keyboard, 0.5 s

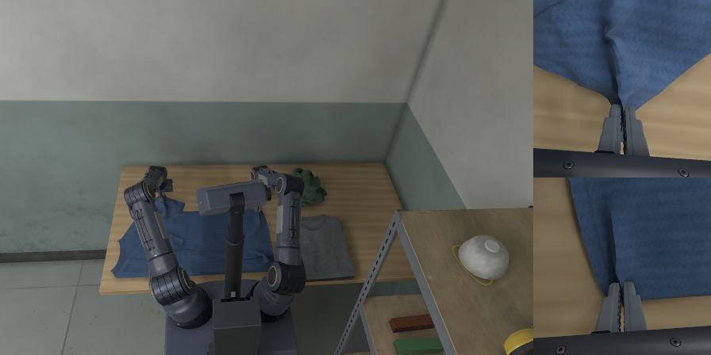R 83 1576 1403, 1 100 -5, -99 1 -13, 3. L -374 1549 1445, -5 93 37, -99 0 -13, 3. Base. Camera 1603, 6 70 72, 100 -8 0

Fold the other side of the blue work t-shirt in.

R> d2 r14 s15 i16 j2 x3 L> d5 r39 s37 i14 j2 x1
